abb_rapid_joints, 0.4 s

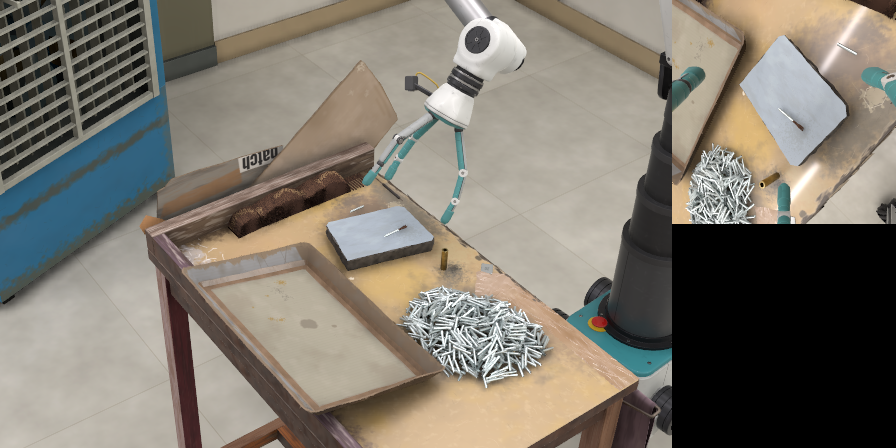R joints 85 57 -116 133 26 -71 -82, 565 -199 96, 59 -4 -81, -80 5 -59, 169, tips 0 -92 200, 79 45 200, -79 45 200. Torso joints 378. Camera 1634 911 1225, -50 -61 -62, -77 64 1
MoveAbsJ [85.2,57.2,-116.3,132.9,26.2,-71.2,-82.2], vmax, fine, tool0;
g_MoveTo 169.5;
Set_thumb [0.0,-92.0,199.9];
Set_index [78.5,45.4,199.7];
Set_middle [-78.6,45.4,199.6];
Set_torso [378.2];

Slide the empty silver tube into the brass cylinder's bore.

MoveAbsJ [91.8,59.1,-116.9,128.2,44.7,-63.6,-96.7], vmax, fine, tool0;
g_MoveTo 132.2;
Set_thumb [0.0,-72.6,199.9];
Set_index [61.3,35.1,199.7];
Set_middle [-60.8,35.1,199.6];
Set_torso [377.4];
